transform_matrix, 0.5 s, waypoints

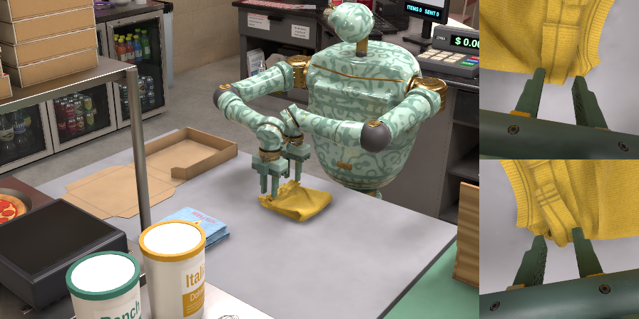R 493 -97 903, 1 0 -100, 9 100 0, 31. L 360 -91 904, 0 1 -100, -7 -100 -1, 33. Base. Camera 1885 805 1810, -73 -53 -43, -59 81 -1
right matrix: -0.996 0.087 0.013 0.493 0.087 0.996 -0.005 -0.097 -0.014 -0.004 -1.000 0.903; gripper: 0.031
left matrix: 0.998 -0.069 0.000 0.360 -0.069 -0.998 0.012 -0.091 -0.001 -0.012 -1.000 0.904; gripper: 0.033
base: 0.000 0.000 0.000

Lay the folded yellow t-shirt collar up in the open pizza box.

right matrix: -0.996 0.086 0.008 0.495 0.086 0.996 -0.006 -0.070 -0.009 -0.006 -1.000 0.936; gripper: 0.039
left matrix: 0.998 -0.069 0.003 0.362 -0.069 -0.998 0.004 -0.066 0.003 -0.004 -1.000 0.937; gripper: 0.040
